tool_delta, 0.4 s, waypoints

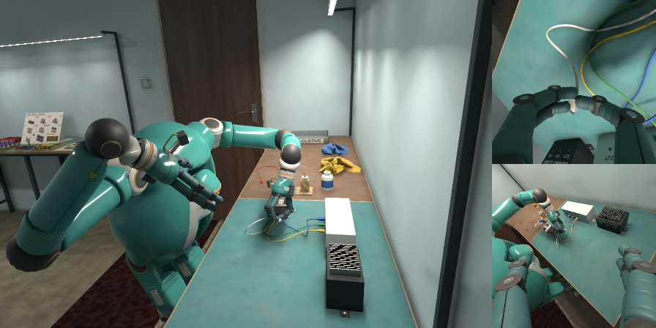R -123 263 688, 55 61 57, 46 35 -82, 126, tips 0 -75 146, 12 74 147, -12 74 147. L 70 544 1007, -27 92 -29, 76 39 53, 1, tips 0 10 128, 12 -3 131, -12 -12 131. Base. Camera 631, -2 31 95, 100 7 0

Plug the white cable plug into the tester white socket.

R500500500500500500500 L514602462520484459499t500484489i500515489m500516490 B500500500
